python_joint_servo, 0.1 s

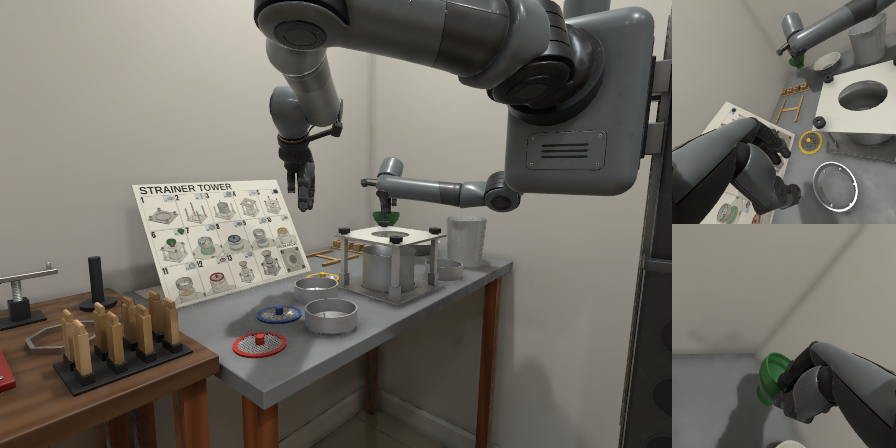R joints 30 32 -16 73 -13 -80 74, 676 -458 132, 11 -24 -97, 49 -83 26, 0, tips 17 40 122, 24 54 124, 6 54 124, -13 41 58. L joints 73 79 -77 123 86 -43 10, 543 131 225, -1 2 -100, -61 79 2, 38, tips 17 -19 123, 26 -74 125, 6 -74 124, -13 -40 67. Torso joints 672. Base. Camera -35 775 312, 60 -79 -15, -80 -61 0
right.servo_j([0.525, 0.554, -0.282, 1.268, -0.219, -1.400, 1.291])
right.gripper.move(0.000)
right.move_thumb(0.017, 0.040, 0.122)
right.move_index(0.024, 0.054, 0.124)
right.move_middle(0.006, 0.054, 0.124)
right.move_ring(-0.013, 0.041, 0.058)
left.servo_j([1.283, 1.385, -1.336, 2.149, 1.497, -0.751, 0.168])
left.gripper.move(0.038)
left.move_thumb(0.017, -0.019, 0.123)
left.move_index(0.026, -0.074, 0.125)
left.move_middle(0.006, -0.074, 0.124)
left.move_ring(-0.013, -0.040, 0.067)
torso.move(0.672)
base.move(0.000, 0.000, 0.000)

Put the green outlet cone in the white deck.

right.servo_j([0.501, 0.619, -0.263, 1.411, -0.108, -1.379, 1.137])
right.move_thumb(0.023, 0.075, 0.102)
right.move_index(0.022, 0.033, 0.113)
right.move_middle(0.006, 0.035, 0.113)
right.move_ring(-0.013, 0.042, 0.056)
left.servo_j([1.282, 1.386, -1.336, 2.149, 1.496, -0.750, 0.168])
left.move_index(0.026, -0.073, 0.125)
left.move_ring(-0.013, -0.040, 0.066)
